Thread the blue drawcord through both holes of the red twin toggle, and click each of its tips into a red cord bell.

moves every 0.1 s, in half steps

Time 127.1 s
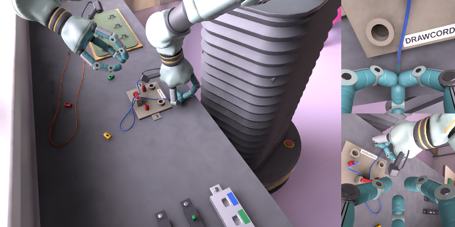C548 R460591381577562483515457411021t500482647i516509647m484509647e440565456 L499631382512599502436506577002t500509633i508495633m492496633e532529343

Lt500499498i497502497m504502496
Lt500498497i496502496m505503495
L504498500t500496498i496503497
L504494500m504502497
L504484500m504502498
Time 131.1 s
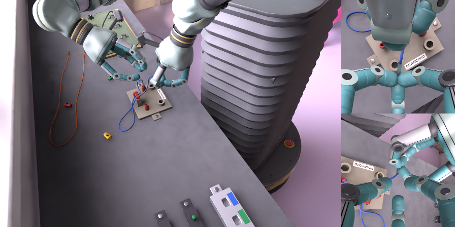C548 R471599379576563484509465407021t500482647i516509647m484509647e443572457 L486611377461592505465480591001t500509632i508496632m493496633e545514331

R524512498526520498500 Li498502498m502501498
R528516496522518500500
R530518496516512499500 Lt500498498
R530518496510508501500 Li497503498m503502498
R528516498506506500500
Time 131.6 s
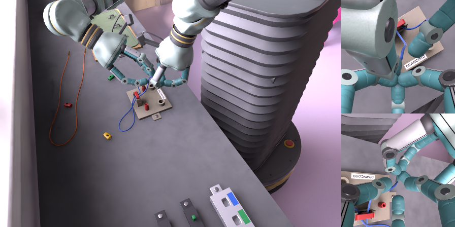C548 R476603379574565484498479402021t500482647i516509647m484509647e445576456 L486611377461592505465480591001t500509632i508496632m493496632e545514331

R524512500
R516506499
R512504499500500500500
hold
hold
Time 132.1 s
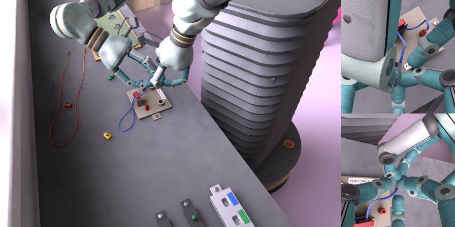C548 R479605378574565484496481402021t500482647i516509647m484509647e446578456 L486611377461592505465480591001t500509632i508496632m493496632e545514331

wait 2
Rt500506500i495497500m504497500
hold
Rt500506500i495497500m504497500
Rt500506500i495497500m505497500
Rt500505500i495497500m505498500
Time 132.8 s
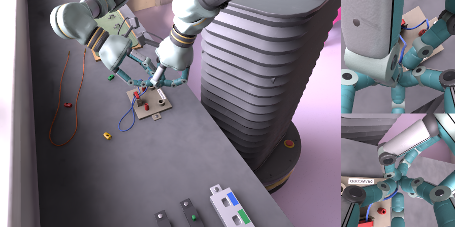C548 R479605378574565484496481402008t500489647i511506647m488506647e446578456 L486611377461592505465480591001t500509632i508496632m493497632e545514331

Rt500506500i495497500m505498500
Rt500501499i494497499m505497499
Rt500502499i498499499m501499499
Rt500507497i492495496m507496496
Rt500511495i488493492m512494493
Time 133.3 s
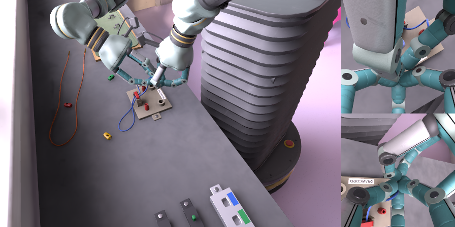C548 R479605378574565484496481402001t500492647i507504648m492504647e446578456 L486611377461592505465480591001t500509632i508496632m493497632e545515331

Rt500513493i484491489m515491490
hold
Ri485491490
Rm515492491
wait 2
Lt500499499i499501499m501500499
Lt500501500i499500500m501500500
Lt500502500i501499500m499499500
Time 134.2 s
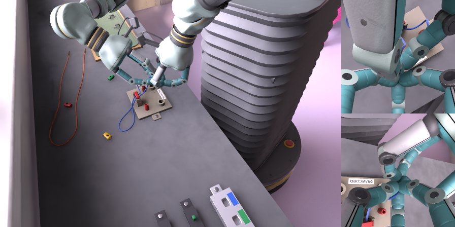C548 R479605378574565484496481402000t500493647i507504647m492504647e446578456 L486611377461592505465480591002t500510632i508496633m493496633e545514331

Lt500503500i503498500m497499500
Lt500504500i505497500m494497500
Li504498500m495497500
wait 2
L504496500
L508496499
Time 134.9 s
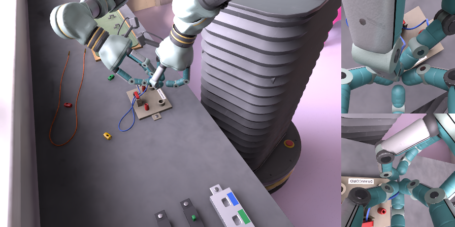C548 R479605378574565484496481402000t500493647i507504647m492504647e446578456 L486611377461592505465480591012t500514632i512493632m488493632e545514331

L516494497
L524494496
L531494492504502502500
L529494486510502505500
R502496498500498504500 L526494480517502509500
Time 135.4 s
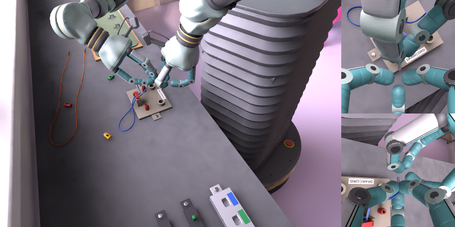C548 R479605378574565484496481402000t500493647i507504647m492504647e446578456 L490610376460592507466478591012t500514632i512493632m487493633e549514328

R500496496501496510500 L514496473523504512500
R498496494501492518500 L504500470529506516500e571542440
R499498492500490526500 L495502465535506519500e573542444
R497498492499486534500 L489504463539506519500e568544451
R495498490501484540500 L487504463541508519500e559538461
